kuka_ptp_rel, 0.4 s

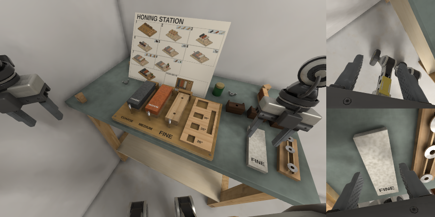R joints 89 89 -94 125 -78 92 -112, 273 -334 43, -22 14 -96, -52 -85 0, 61. L joints 125 74 -117 123 -79 90 -119, 351 309 112, 0 0 -100, 26 -97 0, 58. Torso joints 391. Base. Head -5 48. Camera 119 -7 382, 66 -6 -75, -9 -100 0

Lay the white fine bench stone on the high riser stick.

R: PTP_REL {A1 -3.12, A2 0.69, A3 -2.01, A4 3.41, A5 -4.00, A6 -4.25, A7 1.65}
